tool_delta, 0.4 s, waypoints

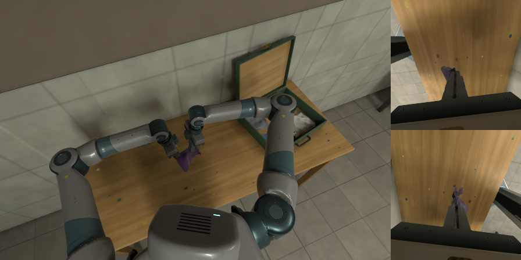R -56 933 487, -15 99 -6, 40 0 -92, 5. L -129 931 456, 16 98 7, -40 0 92, 4. Base. Camera 1168, -3 84 54, 100 4 0

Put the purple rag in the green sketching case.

R504504481499500499498 L492495485500500499499 B500500500
